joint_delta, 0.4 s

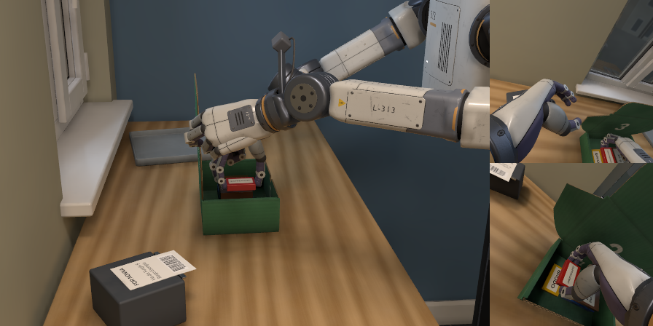R joints 57 9 -71 95 23 -92 70, 549 61 93, 0 0 -100, 100 3 0, 55, tips 15 11 125, 24 81 125, 6 81 125, -10 43 56, -22 42 51. L joints 65 72 -68 108 75 -27 76, 606 245 252, 23 -79 -57, -96 -29 0, 34, tips 15 -22 124, 24 -71 126, 6 -71 125, -10 -40 66, -22 -39 59. Torso joints 740. Base. Camera 620 1270 579, -6 -94 -35, -100 7 0

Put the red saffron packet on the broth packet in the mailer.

R461502464459460564522485t501513499i499494499m500493498r500500500l500500500 L499500500500499502500500t500501500m500500500r500500500l500500500 T501 B500500500
